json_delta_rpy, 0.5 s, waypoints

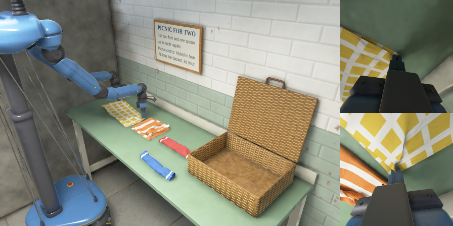R 612 -218 844, -1 0 -100, 53 85 0, 2. L 652 174 844, 16 0 -99, 95 28 15, 2. Base. Camera -380 -1633 1772, 59 66 -47, 74 -67 -3

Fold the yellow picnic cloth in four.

{"right": {"position": {"x": -0.5, "y": 0.6, "z": -0.4}, "grip": 0.26}, "left": {"position": {"x": -0.6, "y": 0.6, "z": -0.4}, "rotation": {"roll": 0.0, "pitch": 0.1, "yaw": 0.0}, "grip": 0.23}, "base": {"forward": 0.2, "left": 0.0, "turn_left": 0.0}}
